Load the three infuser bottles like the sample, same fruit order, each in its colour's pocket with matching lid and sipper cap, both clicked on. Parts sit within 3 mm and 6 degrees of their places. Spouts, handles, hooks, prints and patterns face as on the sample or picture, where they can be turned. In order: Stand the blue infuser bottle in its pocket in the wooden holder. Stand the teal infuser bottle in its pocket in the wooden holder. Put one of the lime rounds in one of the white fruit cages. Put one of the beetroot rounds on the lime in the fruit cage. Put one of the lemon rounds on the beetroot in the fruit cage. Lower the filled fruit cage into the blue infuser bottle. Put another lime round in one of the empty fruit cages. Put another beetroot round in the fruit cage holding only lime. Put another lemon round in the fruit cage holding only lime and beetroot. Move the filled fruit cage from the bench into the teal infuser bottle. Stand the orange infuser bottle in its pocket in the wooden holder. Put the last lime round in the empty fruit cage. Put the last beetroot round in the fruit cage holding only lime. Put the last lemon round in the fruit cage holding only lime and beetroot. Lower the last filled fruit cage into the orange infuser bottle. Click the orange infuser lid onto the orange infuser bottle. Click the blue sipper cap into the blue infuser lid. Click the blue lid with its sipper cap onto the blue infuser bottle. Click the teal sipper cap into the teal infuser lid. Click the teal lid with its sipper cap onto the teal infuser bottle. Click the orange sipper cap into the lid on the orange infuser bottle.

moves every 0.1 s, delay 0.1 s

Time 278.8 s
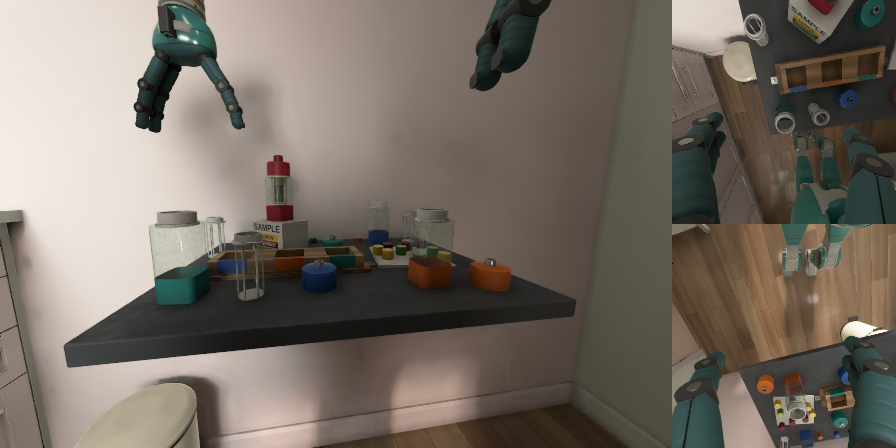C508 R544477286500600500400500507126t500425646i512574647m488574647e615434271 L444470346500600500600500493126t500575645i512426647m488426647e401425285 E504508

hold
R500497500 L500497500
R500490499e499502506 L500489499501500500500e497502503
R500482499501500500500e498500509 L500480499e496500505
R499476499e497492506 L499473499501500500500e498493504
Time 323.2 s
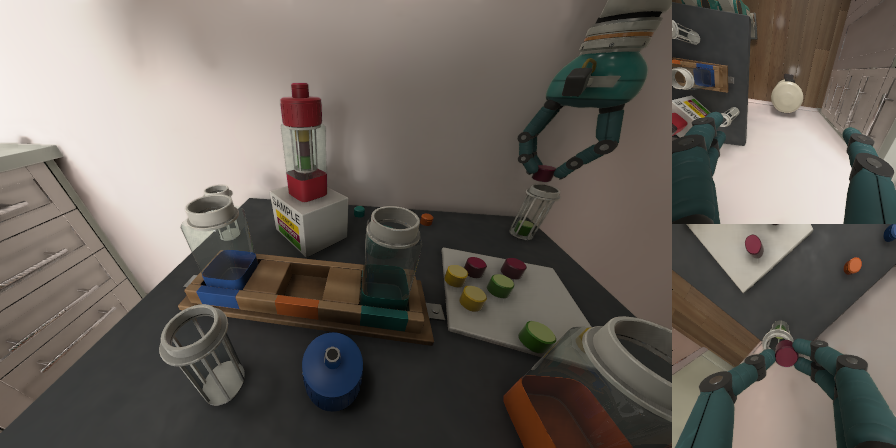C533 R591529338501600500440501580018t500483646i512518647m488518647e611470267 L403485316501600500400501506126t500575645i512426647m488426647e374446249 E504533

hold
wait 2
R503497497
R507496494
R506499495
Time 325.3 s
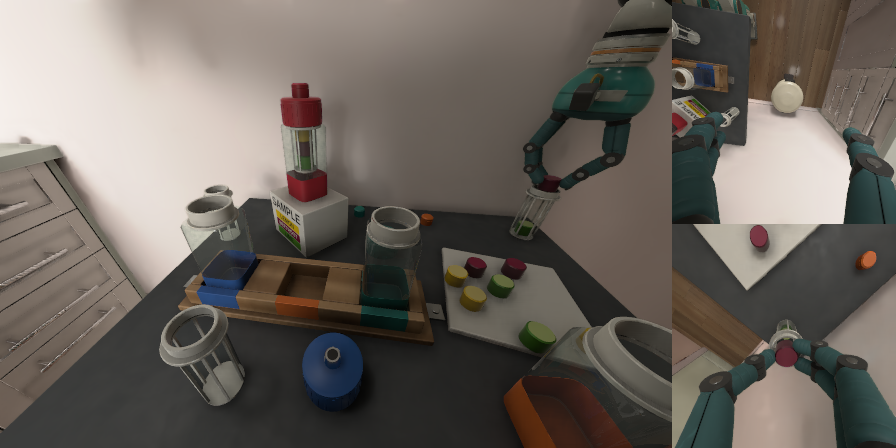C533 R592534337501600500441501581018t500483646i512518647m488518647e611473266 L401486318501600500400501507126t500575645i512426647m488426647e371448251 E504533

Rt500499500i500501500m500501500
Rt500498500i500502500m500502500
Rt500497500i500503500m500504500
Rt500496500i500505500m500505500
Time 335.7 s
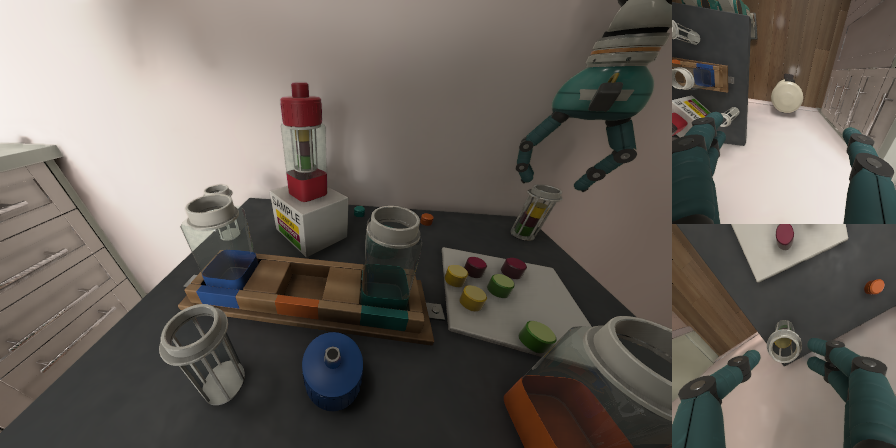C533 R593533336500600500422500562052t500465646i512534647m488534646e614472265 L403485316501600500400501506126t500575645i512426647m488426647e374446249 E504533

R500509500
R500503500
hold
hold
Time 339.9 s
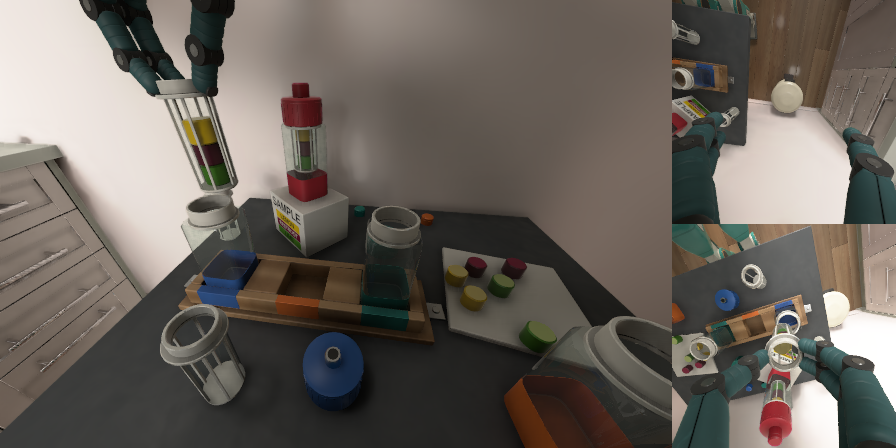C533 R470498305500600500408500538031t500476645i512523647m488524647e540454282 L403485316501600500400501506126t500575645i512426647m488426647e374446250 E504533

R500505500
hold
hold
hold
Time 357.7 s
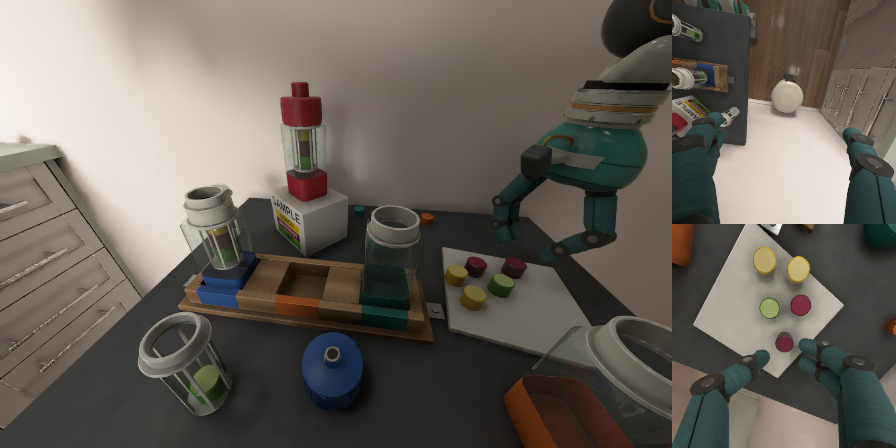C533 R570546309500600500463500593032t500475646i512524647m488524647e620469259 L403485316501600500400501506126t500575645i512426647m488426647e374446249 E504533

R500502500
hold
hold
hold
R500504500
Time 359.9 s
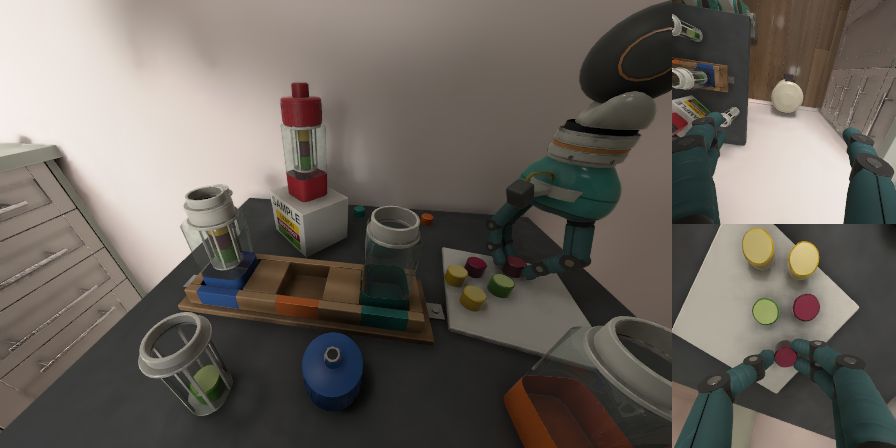C533 R569554309500600500463500593018t500482645i512517647m488518647e619473259 L403485316501600500400501506126t500575645i512426647m488426647e374446249 E504533

R492463494
R489454492
R486451490
R480454486
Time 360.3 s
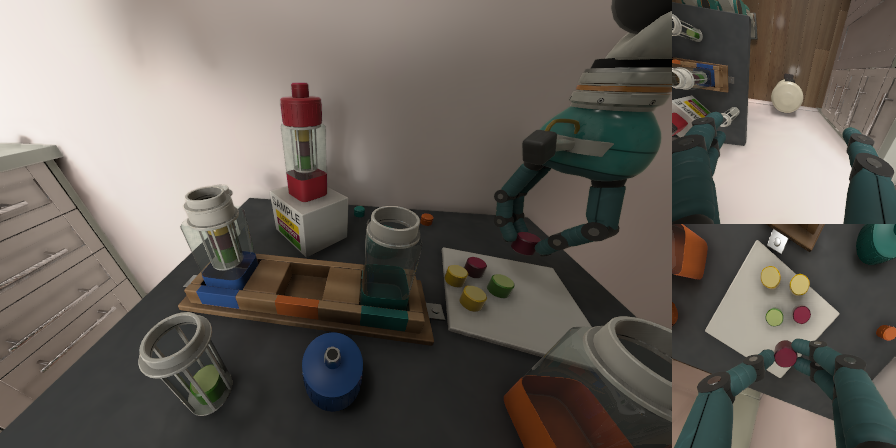C533 R566539306500600500463500593018t500482645i512517647m488518647e621466258 L403485316501600500400501506126t500575645i512426647m488426647e374446249 E504533

R472460481e493479506
R464474477e487485512
R457486474
R453496473
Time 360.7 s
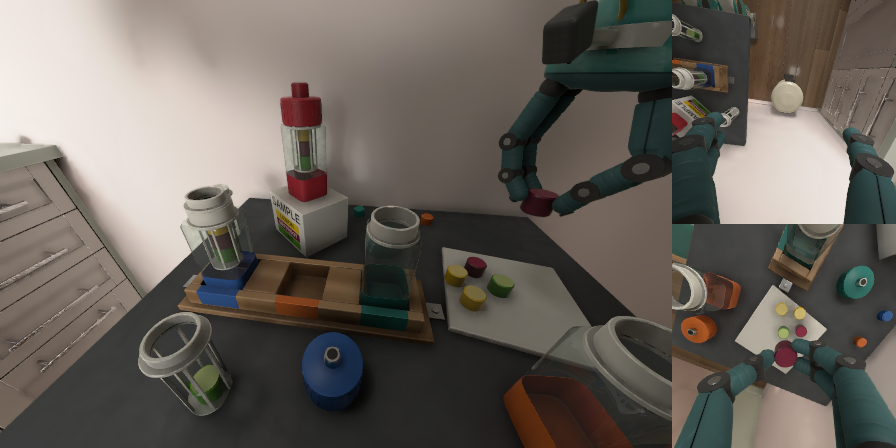C533 R554522299500600500463500593018t500482645i512517647m488518647e618458261 L403485316501600500400501506126t500575645i512426647m488426647e374446250 E504533

R451500474
R450502476
R449502478
R449502479e456501525
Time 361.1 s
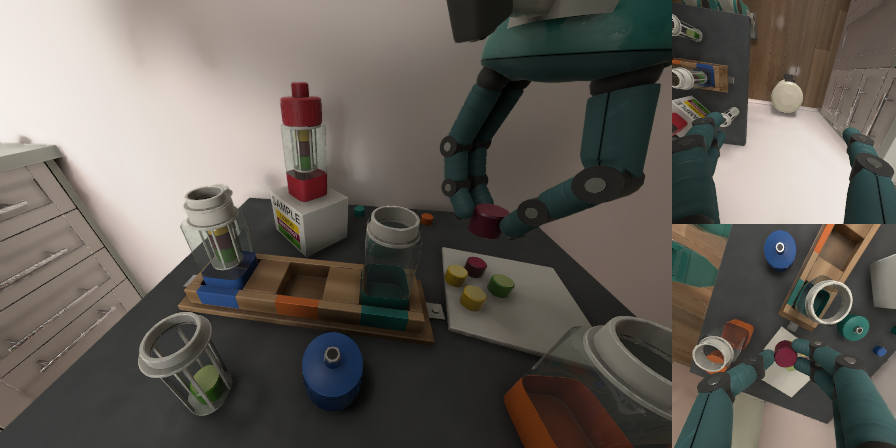C533 R533521287500600500463500593018t500482645i512517647m488518647e605459271 L403485316500600500400500506126t500575645i512426647m488426647e374446250 E504533

R448502481e452500522
R448502483e449501519
R447501485
R447502486
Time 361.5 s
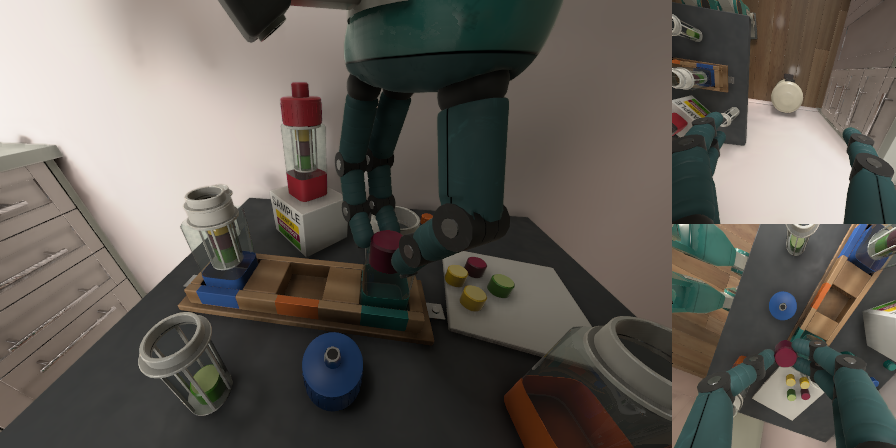C533 R510522279500600500463500593018t500482645i512517647m488518647e584459281 L403484316500600500400500506126t500575645i512426647m488426647e374446249 E504533

R447502488
R448503490
R450505492
R461509495
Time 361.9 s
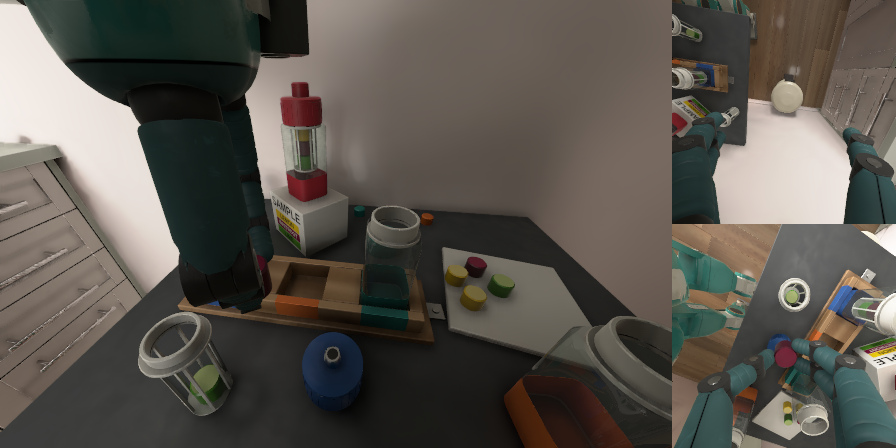C533 R487523274501600500463500593018t500482645i512517647m488518647e560460285 L403485316500600500400500506126t500575645i512426647m488426647e374446250 E504533

R474512497
R487512499
R496509500
R500505500
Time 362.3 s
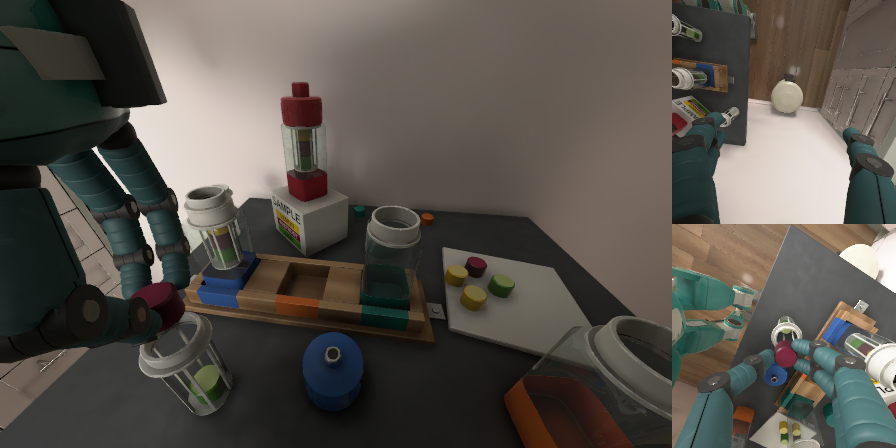C533 R475528273500600500463500593018t500482645i512517647m488518647e547463284 L403485316501600500400501506126t500575645i512426647m488426647e374446250 E504533

hold
hold
hold
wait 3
R499502500
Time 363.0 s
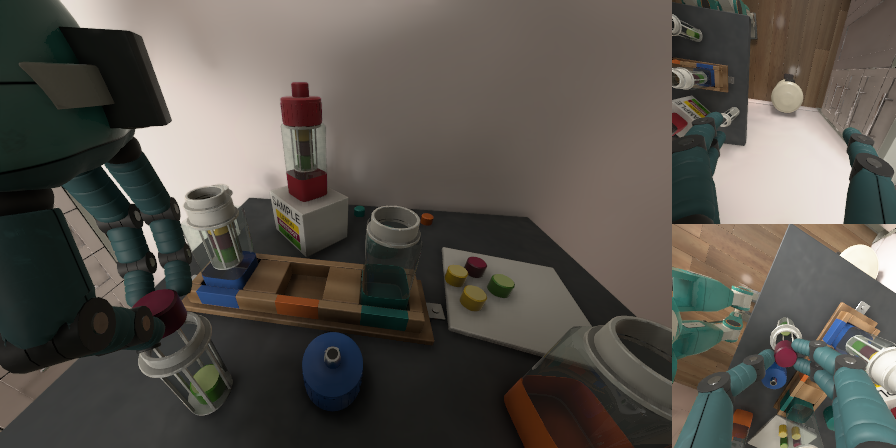C533 R474529273500600500463500593018t500482645i512517647m488518647e547464284 L403485316501600500400501506126t500575645i512426647m488426647e374446250 E504533

R498505500
R498507500
R499508500
R500508500
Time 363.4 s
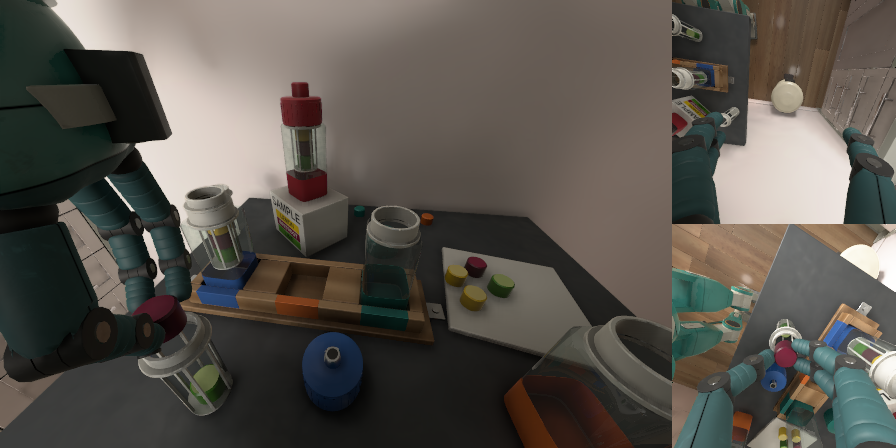C533 R474531273500600500463500593018t500482645i512517647m488518647e547465284 L403485316501600500400501506126t500575645i512426647m488426647e374446250 E504533

R500506500t500504499i500496498
Rt500501500i500499500m500499500
Rt500499500i500501500m500501500
Rt500498500i500502500m500502500
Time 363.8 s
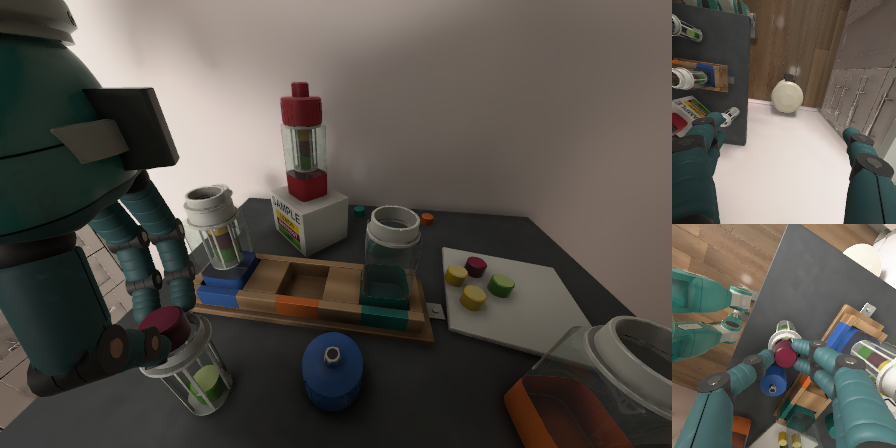C533 R474533273500600500463500593019t500481646i512517647m488518647e546467284 L403485316501600500400501506126t500575645i512426647m488426647e374446250 E504533

Rt500497500i500504500m500504500
Rt500496500i500505500m500505500
Rt500495500i500506500m500505500
Rt500497500
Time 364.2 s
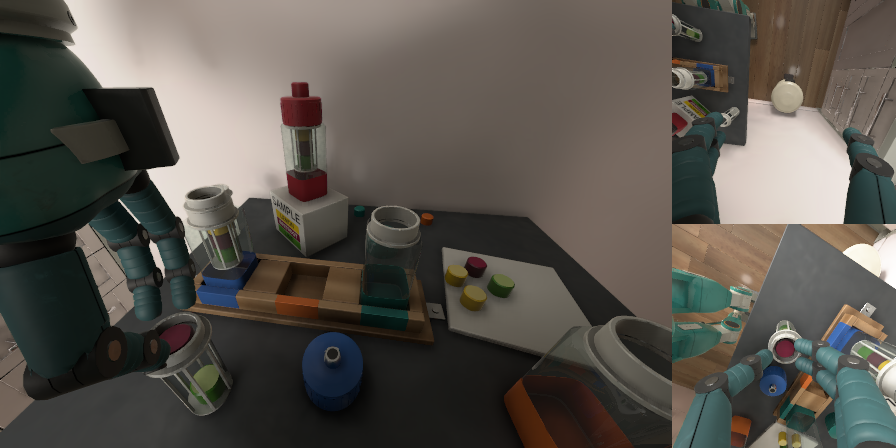C533 R474533273500600500463500593026t500478646i512520647m488521647e547467284 L403485316501600500400501506126t500575645i512426647m488426647e374446250 E504533

hold
R500499500
R501494501
R504487502
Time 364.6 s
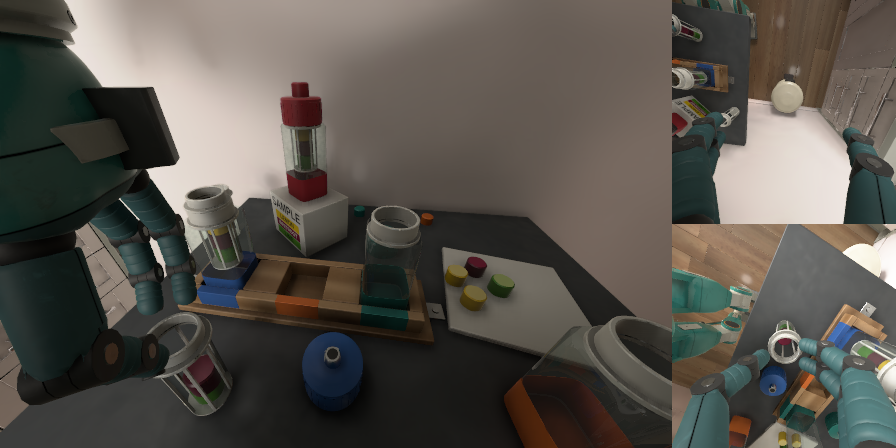C533 R474533273500600500463500593032t500475646i512524647m488524647e547467284 L403485316501600500400501506126t500575645i512426647m488426647e374446250 E504533

R512479506500498500500
R522475510500495500500e524482503
R536480516500493500500
R545487521500492500500
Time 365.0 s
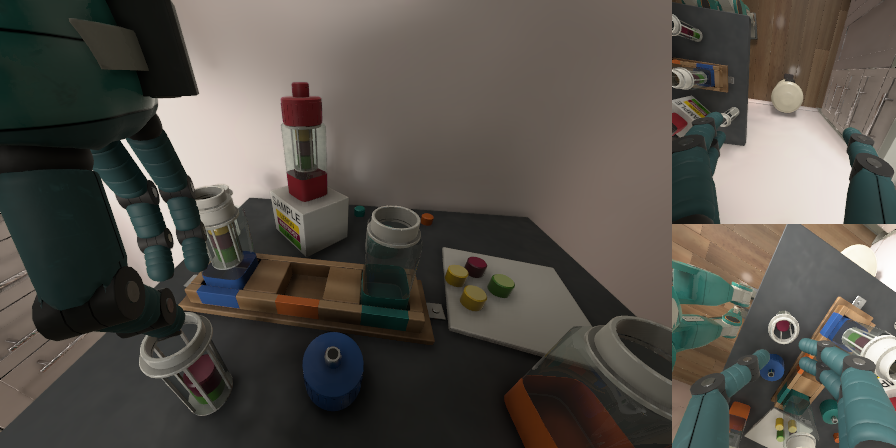C533 R479525275500600500460500592032t500475646i512524647m488524647e553462285 L403485316501600500400501506126t500575645i512426647m488426647e374446250 E504533

R549493523500492500500
R549496523500492499500
R549497523500491499500
R549497523500491500500
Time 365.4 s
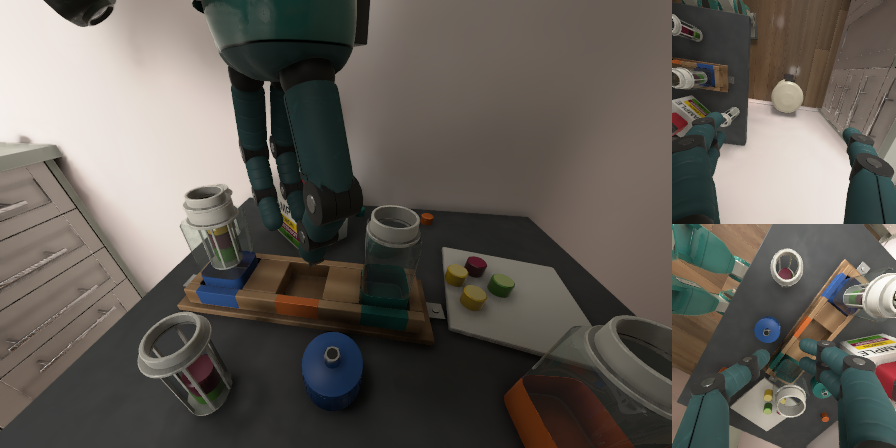C533 R500521284500600500449500586032t500475646i512524647m488524647e574459284 L403484316501600500400501506126t500575645i512426647m488426647e374446250 E504533

R550497523500492500500
R550498523500492499500
R550501523500491499500e538496482
R548506522500491499500
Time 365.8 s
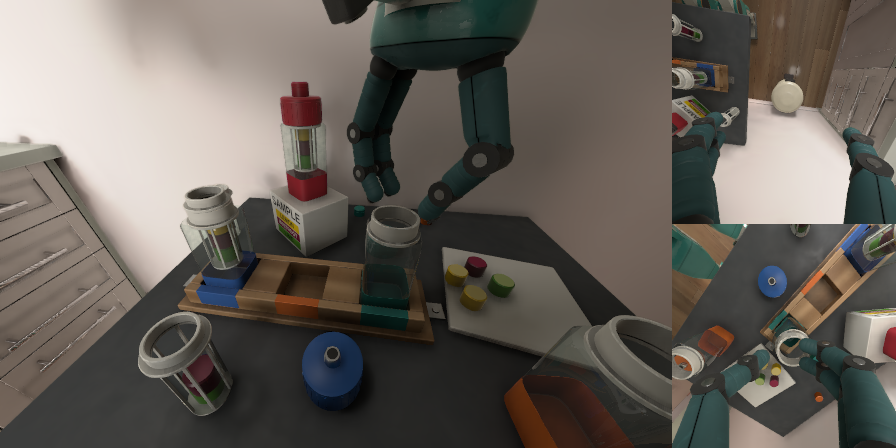C533 R521519294499600500439499579032t500475646i512524647m488524647e594459278 L403484316501600500400501506126t500575645i512426647m488426647e374446250 E504533

R543518520500492499500
R536531517500492500500
R527542512500491500500
R518545508501492500500
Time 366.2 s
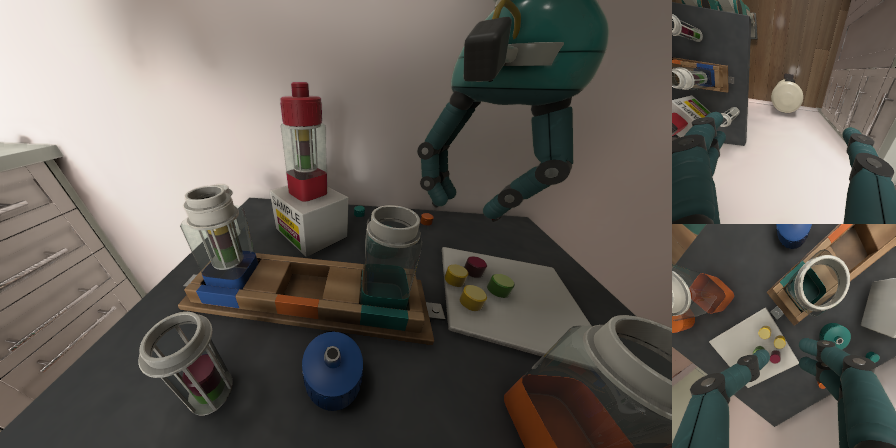C533 R540527303500600500429500570032t500475646i512524647m488524647e607462271 L403485316501600500400501506126t500575645i512426647m488426647e374446250 E504533

R511540505501494500500
R507530504500495500500
R504519502
R502512501
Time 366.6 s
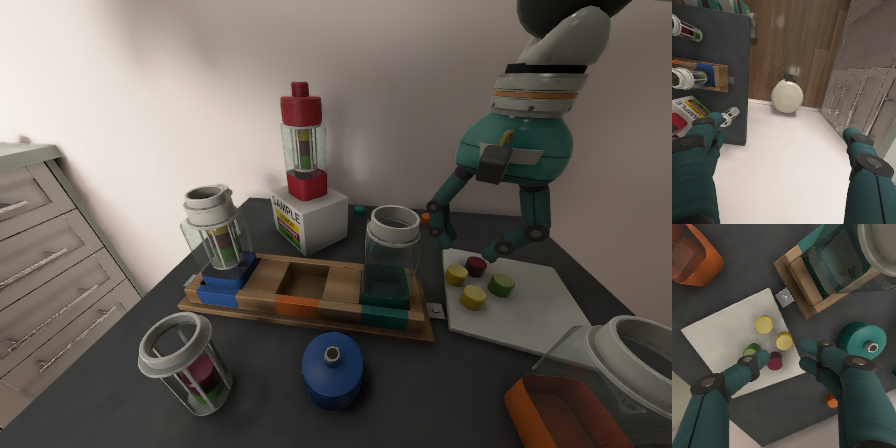C533 R546544306500600500422500563032t500475646i512524647m488524647e609471269 L403484316501600500400501506126t500575645i512426647m488426647e374446250 E504533

hold
hold
hold
hold
hold
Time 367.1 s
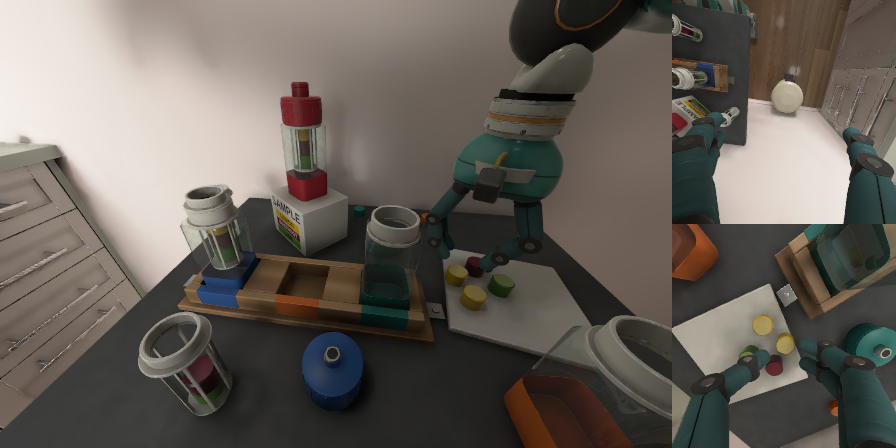C533 R547547306500600500422500562032t500475646i512524647m488524647e609473269 L403485316501600500400501506126t500575645i512426647m488426647e374446250 E504533

R499504500
R499509499
R499514499
R499515500t500505500i500494500m500495500
R500513500m500494500
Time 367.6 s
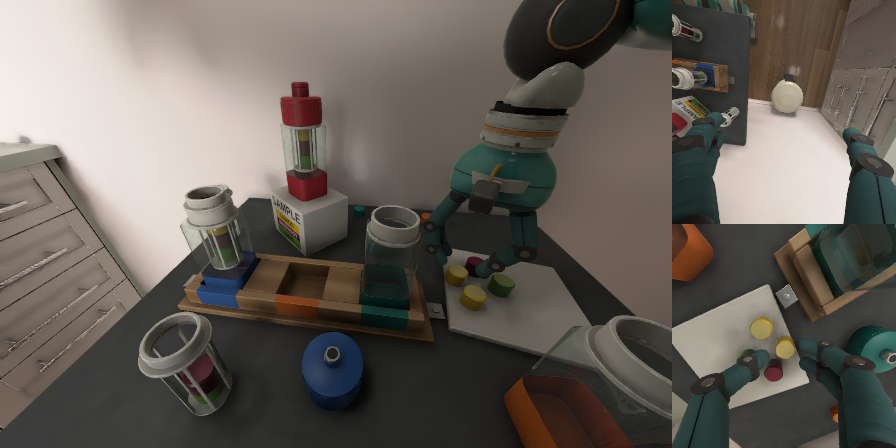C533 R547550306500600500422500562032t500475646i512524647m488524647e609475269 L403485316501600500400501506126t500575645i512426647m488426647e374446250 E504533

R500508500t500506500i500494500e498501501
R500504500t500506500i500493500m500494500
Rt500506500i500493500m500494500
Rt500501499i500493499m500499499
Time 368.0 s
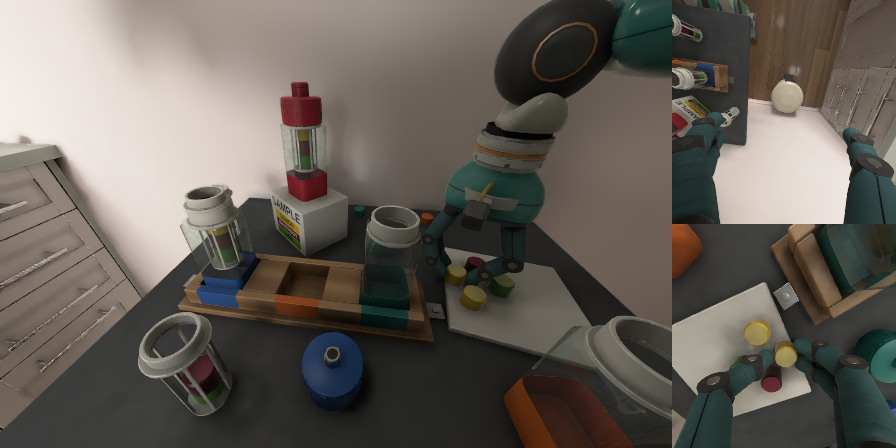C533 R547554306500600500422500562021t500481646i512518647m488519647e608476269 L403484316501600500400501506126t500575645i512426647m488426647e374446249 E504533

Rt500503498i500497498m500497498
Rt500507497i500496497m500495497
Rt500506498i500498498m500497499
Ri500498499
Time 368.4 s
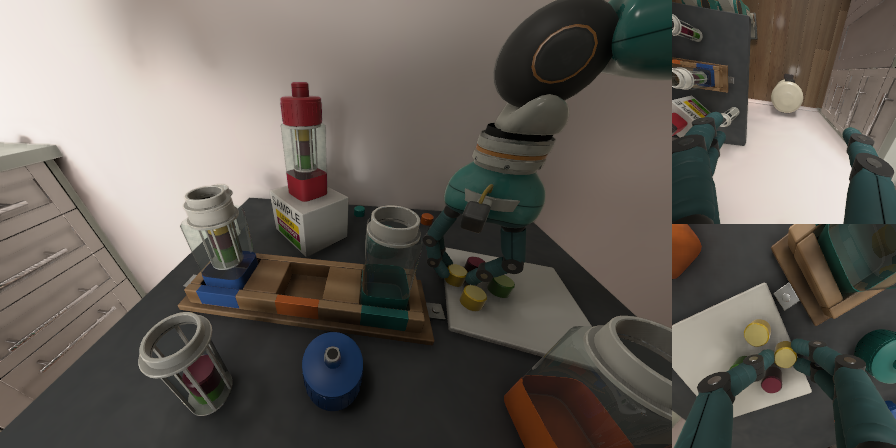C533 R547555306500600500422500562018t500482645i512516647m488517646e608476269 L403485316501600500400501506126t500575645i512426647m488426647e374446250 E504533

Rt500504499
R500499500i500497499
R500494500
R500486500
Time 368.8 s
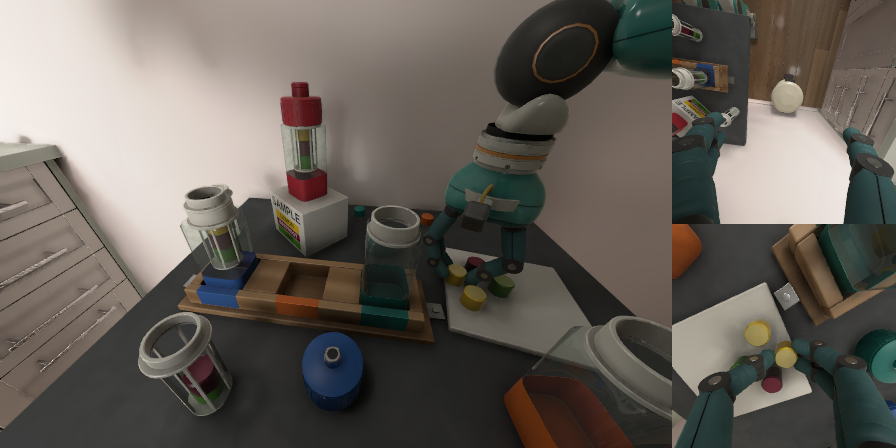C533 R547554306500600500422500562018t500482645i512516647m488518646e608476269 L403485316501600500400501506126t500575645i512426647m488426647e374446250 E504533

R499474500
R498462500
R498453500
R497448498
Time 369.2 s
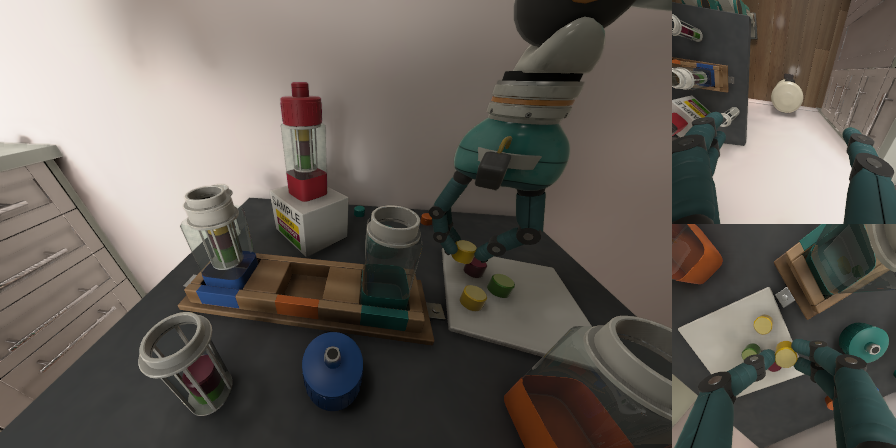C533 R546541306500600500422500562018t500482645i512516647m488518646e609471269 L403485316501600500400501506126t500575645i512426647m488426647e374446249 E504533

R490450495e496472503
R481455491500500499500
R468468486
R456482481
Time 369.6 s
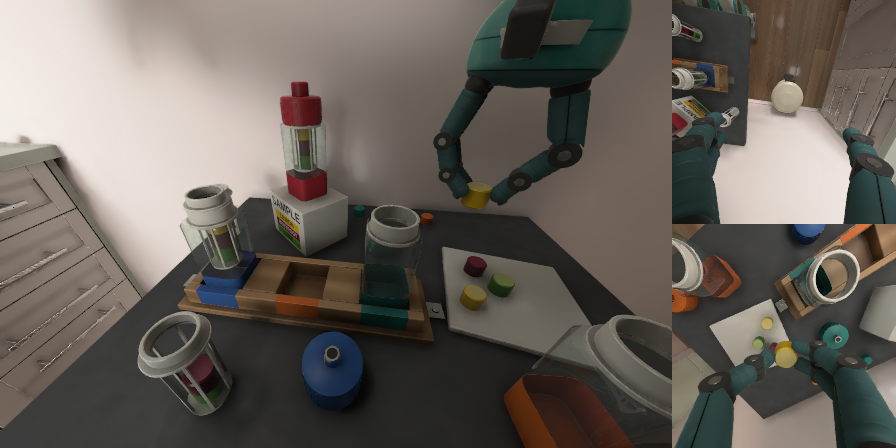C533 R540520303500600501422500562018t500482645i512516647m488518646e608459270 L403484316501600500400501506126t500575645i512426647m488426647e374446250 E504533

R451495478
R451501477
R450503477
R450503478e458499515
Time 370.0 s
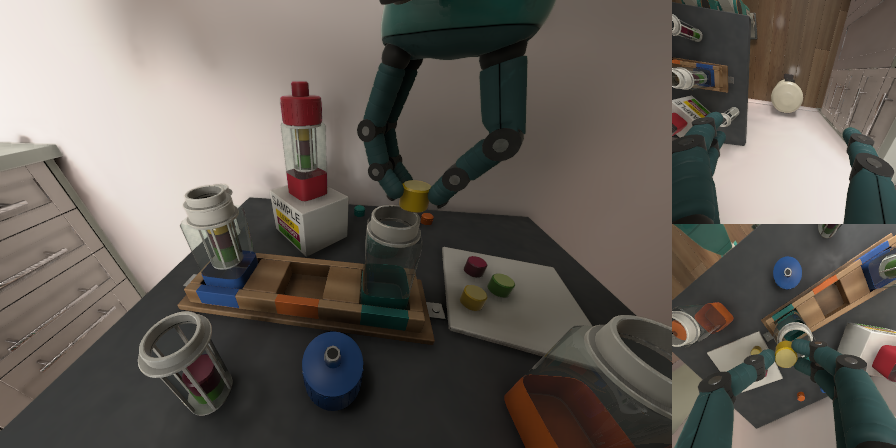C533 R519518293501600500422500562018t500482645i512516647m488518646e594458278 L403484316500600500400500506126t500575645i512426647m488426647e374446250 E504533

R450502478e456498512
R451502477e454500510
R451504477e453502508
R451504478e452503505
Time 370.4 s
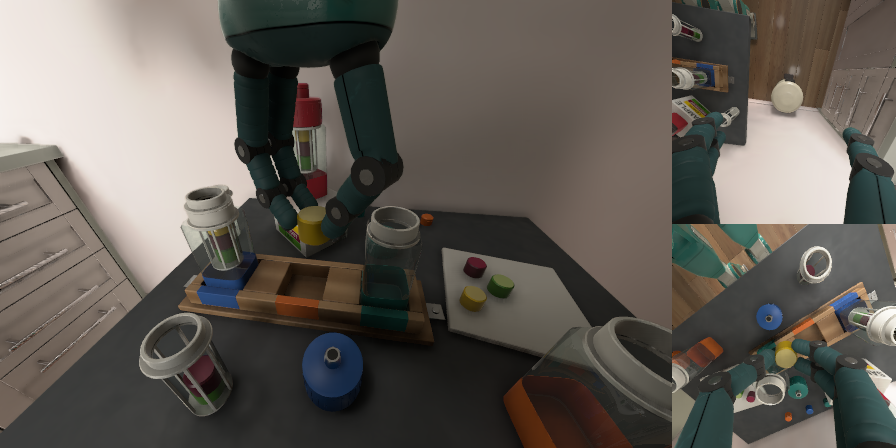C533 R495521285501600500422500563018t500482645i512516647m488518646e571460284 L401486318501600500400501507126t500575645i512426647m488426647e371448252 E504533

R452506478500500501500e452503501
R456510479
R468515485
R481519491
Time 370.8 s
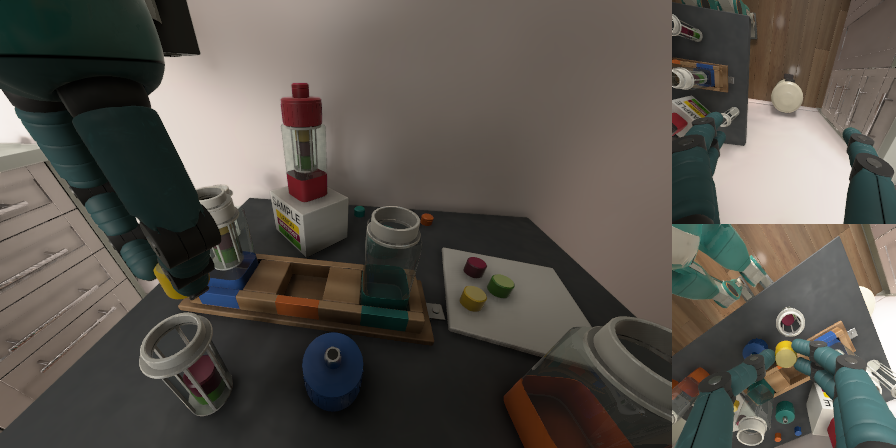C533 R477523274501600500422500562018t500482645i512516647m488518646e552460284 L403485316501600500400501506126t500575645i512426647m488426647e374446250 E504533

R491516496t500505498m500496499
R497510499
R500505500
hold
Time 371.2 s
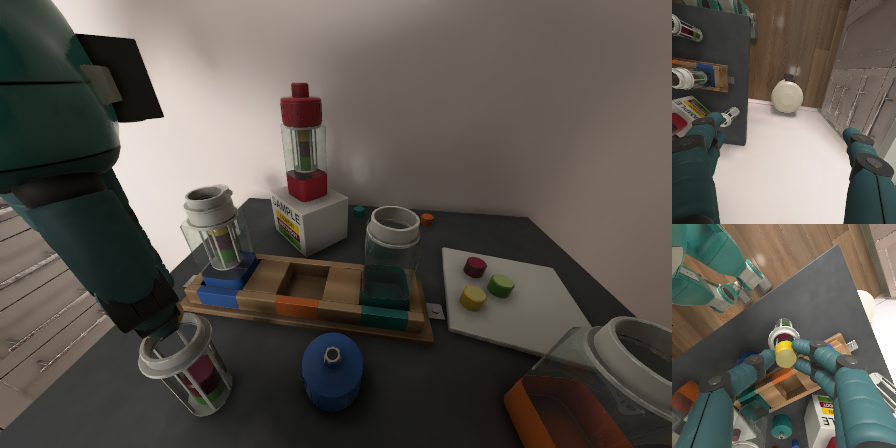C533 R474529273500600500422500563018t500483645i512516647m488518647e546464284 L403485316501600500400501506126t500575645i512426647m488426647e374446249 E504533

hold
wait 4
R500502500
R500505499
R500507499
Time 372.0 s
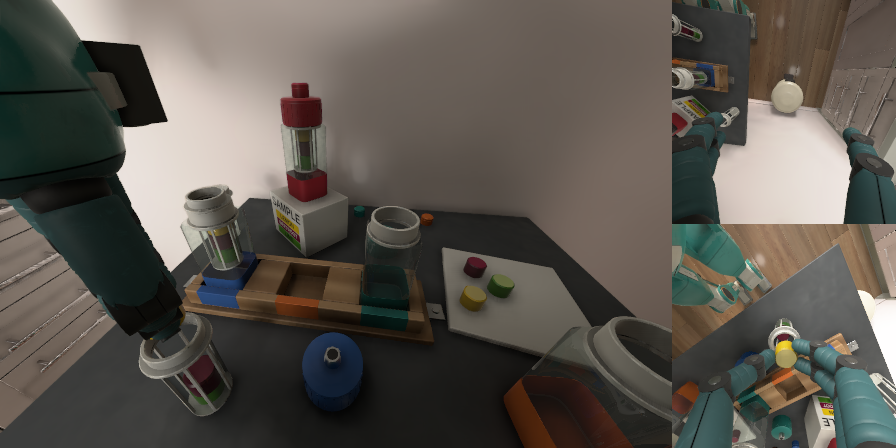C533 R474530273500600500422500563018t500483645i512516647m488518647e547464284 L403485316501600500400501506126t500575645i512426647m488426647e374446249 E504533

R500508499
R500507500
R500505500t500503499i500497499m500497499
Rt500501500i500499500m500499500
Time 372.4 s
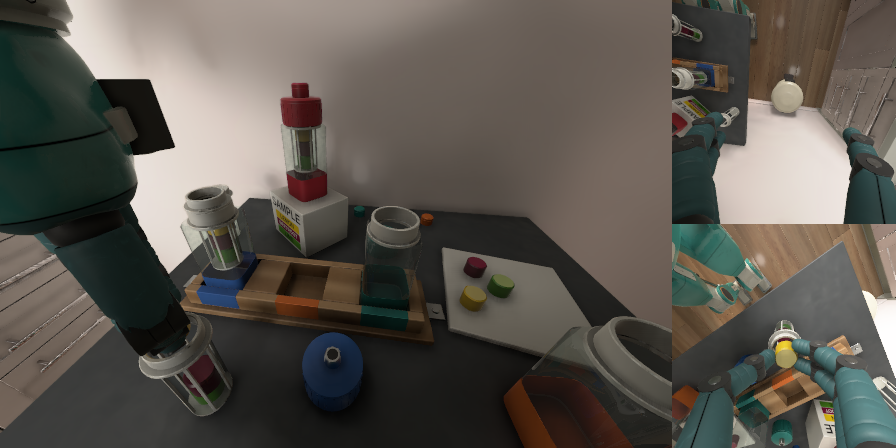C533 R474533273500600500422500563018t500483645i512516647m488518647e547466284 L403485316501600500400501506126t500575645i512426647m488426647e374446250 E504533

Rt500499500i500501500m500501500
Rt500498500i500502500m500502500
Rt500497500i500504500m500504500
Rt500496500i500505500m500505500
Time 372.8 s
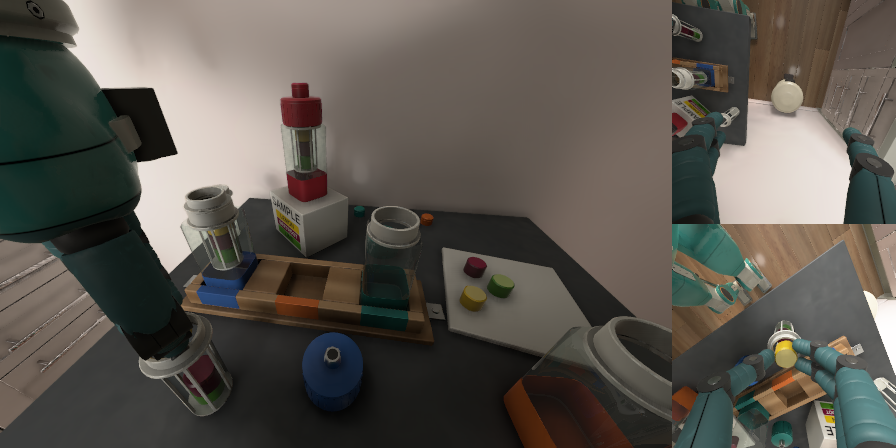C533 R474533273500600500422500563020t500481645i512518647m488519647e547466284 L403485316501600500400501506126t500575645i512426647m488426647e374446249 E504533

Rt500495500i500506500m500505500
Rt500496500m500502500
Rm500501500
R500499500500498500500i500501500
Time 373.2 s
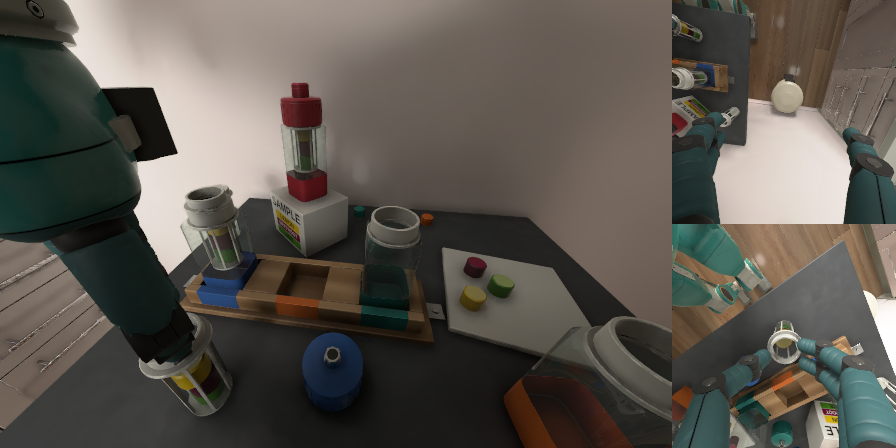C533 R474533273500600500422500563030t500476646i512523647m488524647e547466284 L403485316501600500400501506126t500575645i512426647m488426647e374446250 E504533

R500499500500496500500t500499500
R500499500500493500500
R500498500500489500500
R500497501500486500500
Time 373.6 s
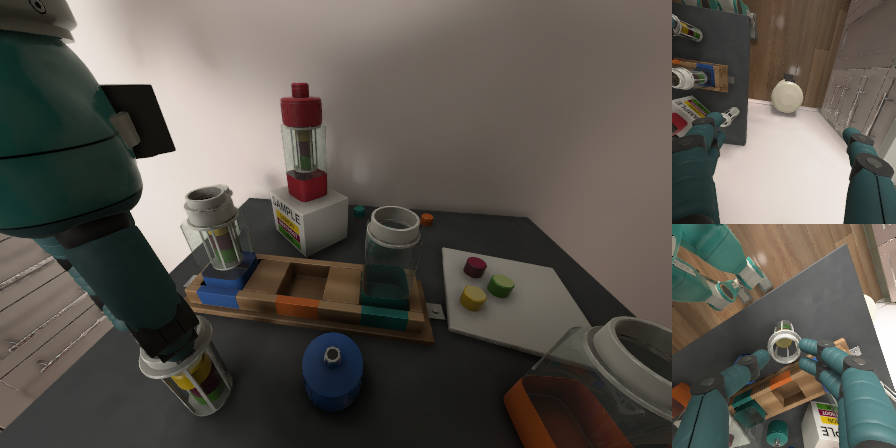C533 R474533273500600500418500558032t500475646i512524647m488524647e547466284 L403485316501600500400501506126t500575645i512426647m488426647e374446250 E504533

R500497501500483500500
R501497501500482500500
R501497501500482500500
R500497500500483500500
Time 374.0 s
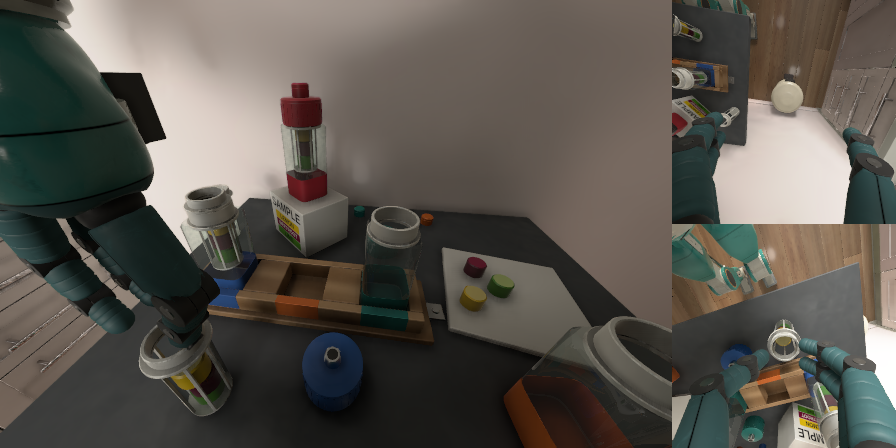C533 R474532273500600500407500537032t500475646i512524647m488524647e547466284 L403485316501600500400501506126t500575645i512426647m488426647e374446250 E504533

R500498500500484500500
R500498500500486500500
R500498501500489500500t500499500i500501500m500501500
R500499501500493500500t500490500i500510500m500510500
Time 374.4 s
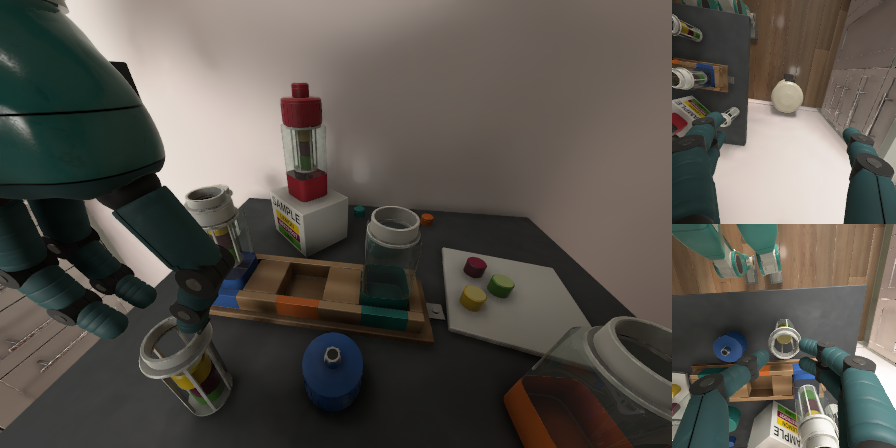C533 R474531273500600500401500513032t500475646i512524647m488524647e547465284 L403485316501600500400501506126t500575645i512426647m488426647e374446250 E504533

hold
R500500500500499500500
hold
hold
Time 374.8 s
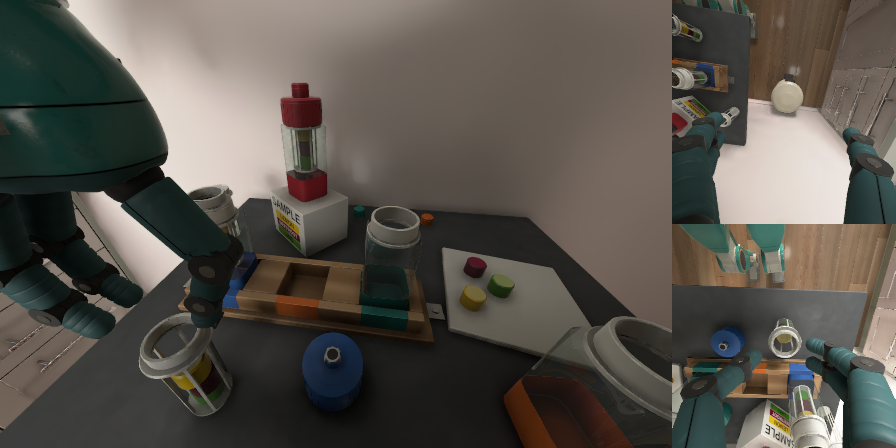C533 R474530273500600500400500506050t500466646i512533647m488533647e547465284 L403485316501600500400501506126t500575645i512426647m488426647e374446249 E504533

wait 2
R500504499
R500509499500500499500
R500513499
R500515500e498505500
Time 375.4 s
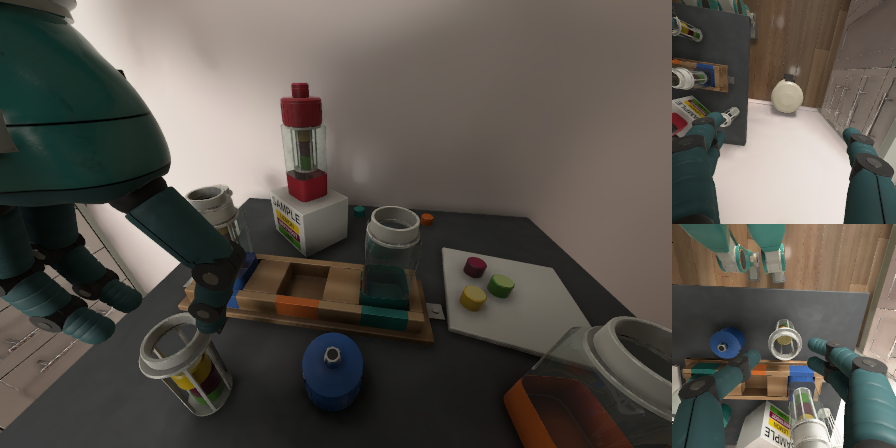C533 R474532273500600500400500506052t500465646i512534647m488534647e547466284 L403485316501600500400501506126t500575645i512426647m488426647e374446250 E504533

R500513500
R499508500
hold
hold
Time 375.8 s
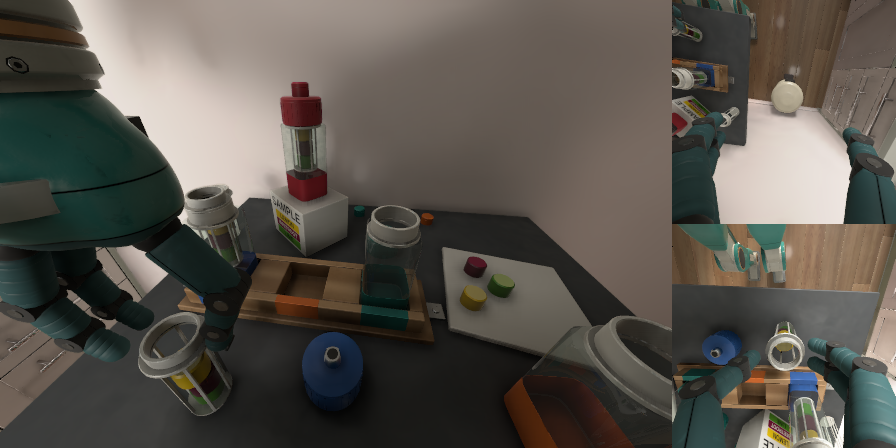C533 R474537273501600500400501506052t500465646i512534647m488534647e546468284 L403485316501600500400501506126t500575645i512426647m488426647e374446250 E504533

hold
R500501500t500505500i500495500m500495500
hold
R500501500t500505500i500495500m500495500
Rt500505500i500494500m500494500
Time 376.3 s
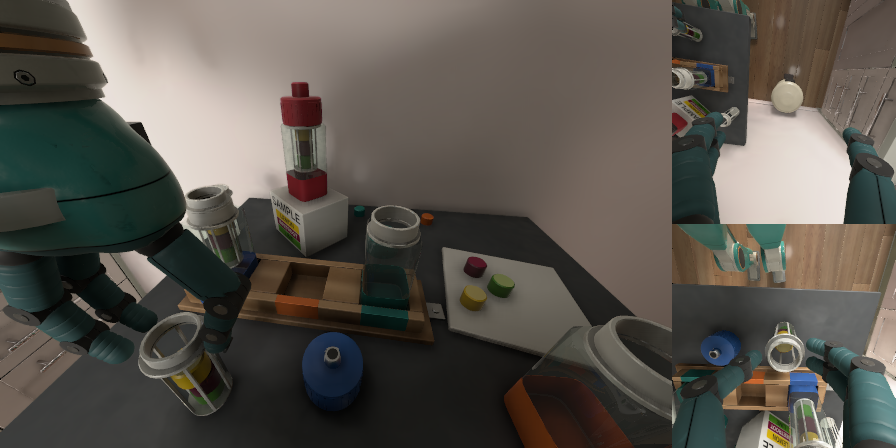C533 R474538273501600500400501506046t500468646i512531647m488531647e546468284 L403485316501600500400501506126t500575645i512426647m488426647e374446250 E504533

Rt500505500i500494500m500494500
Rt500505500i500494500m500494500
Rt500505500i500494500m500499500
Rt500503499i500498499m500497499
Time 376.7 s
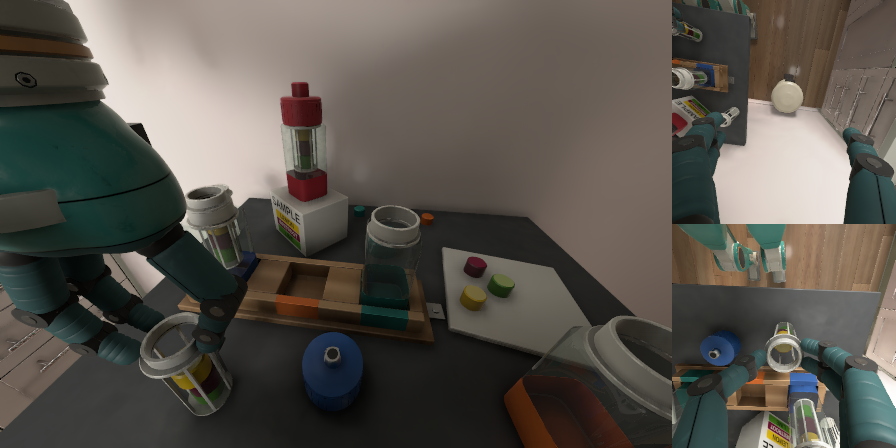C533 R474538273501600500400501506036t500473646i512525647m488526647e546468284 L403485316501600500400501506126t500575645i512426647m488426647e374446250 E504533

R500499500t500506498i500496498m500495498
R502495501m500494498
R503489501499500501500t500507498i500494499m500494499
R504482499495501502500t500507498i500494499
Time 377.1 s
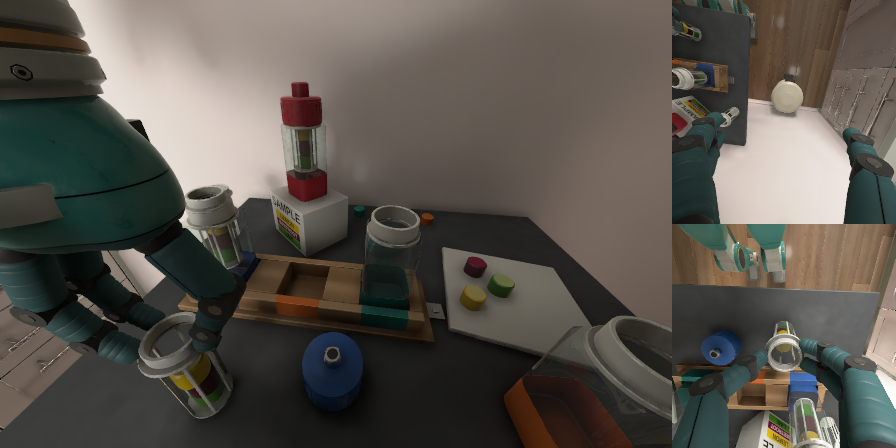C533 R474537273501600500400501506033t500475645i512524646m488524646e546468284 L403485316501600500400501506126t500575645i512426647m488426647e374446250 E504533

R506478497489502503500t500508498i500493499m500494499
R507476496485503505500t500509497m500493498
R508476496483504506500t500510497i500492498
R511474497483505507500
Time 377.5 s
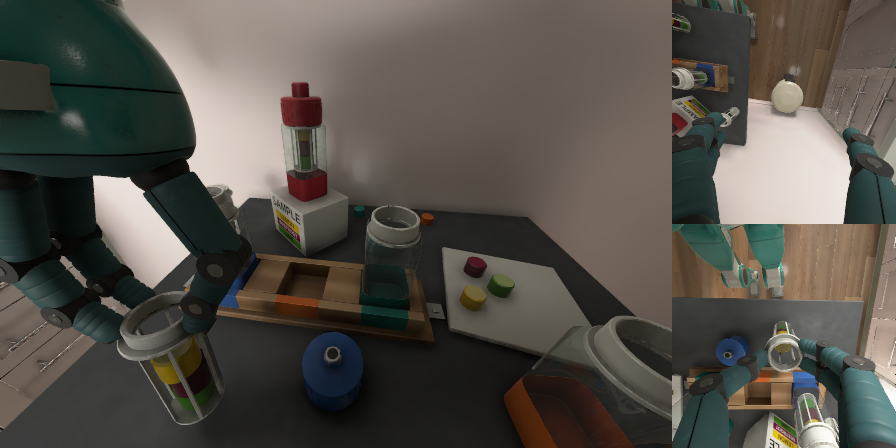C533 R476528272495599486400497509032t500475645i512523647m488524647e553467285 L403485316501600500400501506126t500575645i512426647m488426647e374446250 E504533

R514473500484506506500t500511497i500491497m500491498
R521470506487506505500
R528467513492507504500t500513496i500489497m500490497
R533466519496508502500e537484496
